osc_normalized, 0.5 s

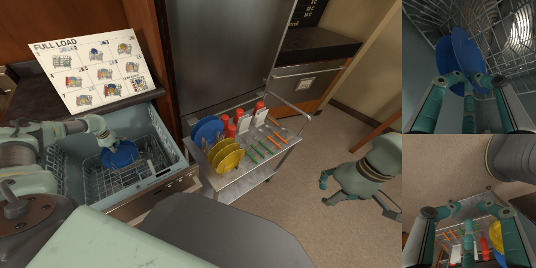R 402 -288 441, 0 0 -100, -1 100 0, 34, tips 0 -25 146, 22 12 146, -21 12 147. L 416 661 229, 13 16 -98, -63 -75 -20, 1, tips 0 10 146, 8 -4 145, -6 -4 145. Base. Head 20 48. Camera 99 29 919, 63 23 -74, 34 -94 0

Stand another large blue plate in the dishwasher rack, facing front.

[-0.002, -0.003, 0.000, 0.000, 0.000, 0.000, 0.52, 0.000, 0.000, 0.000, 0.000, 0.000, 0.000, 0.000, 0.000, 0.000, 0.004, 0.003, -0.005, -0.003, -0.003, 0.002, 1.00, 0.000, 0.000, 0.000, 0.000, 0.000, 0.000, 0.000, 0.000, 0.000, 0.000, 0.000, 0.000, 0.000, 0.000]
